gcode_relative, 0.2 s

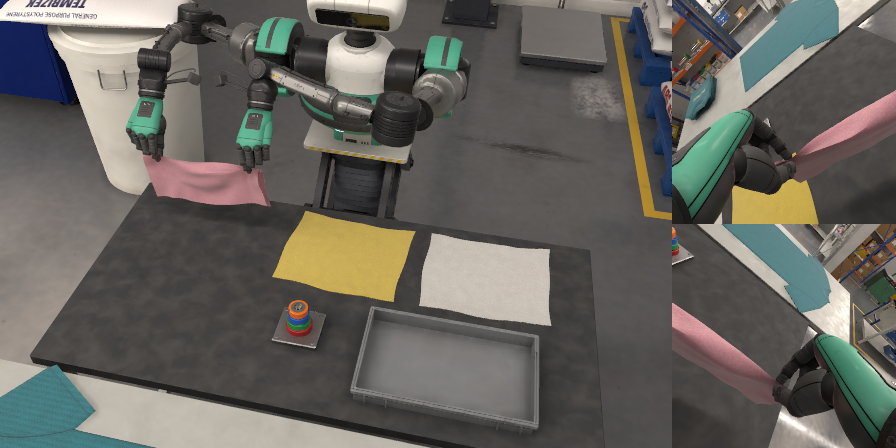R 336 -424 227, -2 1 -100, 100 4 -2, 0, tips 15 39 123, 16 54 124, 6 45 66, -10 42 58, -22 41 53. L 332 -192 233, 0 -1 -100, -100 -3 0, 0, tips 15 -38 123, 16 -54 124, 6 -44 66, -10 -42 58, -22 -41 53. Base. Camera 1518 296 1193, -72 -17 -67, -24 97 1

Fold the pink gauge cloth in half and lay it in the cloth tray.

T1 G91 G1 X0.1 Y-0.4 Z-0.2 A-0.5 B0.0 C0.0 S0.0
M100 (base) 0.0 0.9 0.0
